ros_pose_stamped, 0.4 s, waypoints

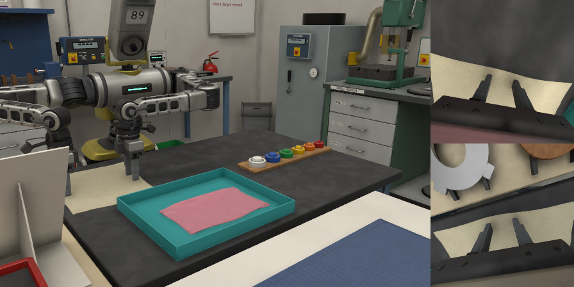R 310 -345 14, -1 -1 -100, -100 7 0, 44. L 323 -139 13, 0 0 -100, 100 -6 0, 44. Base. Camera 1395 -621 473, -76 58 -30, 61 80 0
right_pose: {position: {x: 0.3102, y: -0.3455, z: 0.0136}, orientation: {x: 0.684, y: -0.730, z: 0.000, w: 0.004}}
right_gripper: {position: 0.0442}
left_pose: {position: {x: 0.3235, y: -0.1389, z: 0.0134}, orientation: {x: -0.728, y: -0.685, z: -0.001, w: 0.000}}
left_gripper: {position: 0.0442}
base: {forward: 0.0000, left: 0.0000, turn_left: 0.000}

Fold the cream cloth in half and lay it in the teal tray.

right_pose: {position: {x: 0.3102, y: -0.3455, z: 0.0127}, orientation: {x: 0.684, y: -0.730, z: -0.002, w: 0.004}}
right_gripper: {position: 0.0284}
left_pose: {position: {x: 0.3235, y: -0.1389, z: 0.0086}, orientation: {x: -0.728, y: -0.685, z: -0.001, w: 0.000}}
left_gripper: {position: 0.0291}
base: {forward: -0.0001, left: 0.0000, turn_left: 0.000}
